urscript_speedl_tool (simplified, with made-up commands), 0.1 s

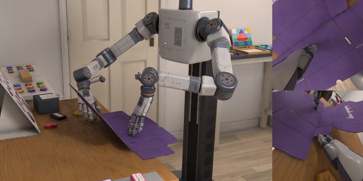R -233 672 1794, 0 100 0, 29 0 -96, 29, tips 55 104 75, 27 143 97, 5 152 104, -18 145 97, -40 122 85. L 59 621 1606, 45 84 31, 76 -54 35, 31, tips 55 -104 75, 27 -144 96, 4 -155 100, -18 -145 98, -40 -121 88. Base. Camera 1493, 0 28 96, 100 0 0

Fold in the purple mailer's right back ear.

right: speedl(in_tool([0.117, -0.014, -0.064, 0.07, 0.05, 0.17]), a=5)
right: rq_move(181)
right: set_thumb([0.000, 0.000, 0.000])
right: set_index([0.000, 0.000, 0.000])
right: set_middle([0.000, 0.000, 0.000])
right: set_ring([0.000, 0.000, 0.000])
right: set_little([0.000, 0.000, 0.000])
left: speedl(in_tool([0.000, 0.000, 0.000, 0.00, 0.00, 0.00]), a=5)
left: rq_move(176)
left: set_thumb([0.000, 0.000, 0.000])
left: set_index([0.000, 0.000, 0.000])
left: set_middle([-0.001, 0.015, 0.010])
left: set_ring([0.000, 0.000, 0.000])
left: set_little([0.000, 0.000, 0.000])
set_base([0.000, 0.000, 0.00])
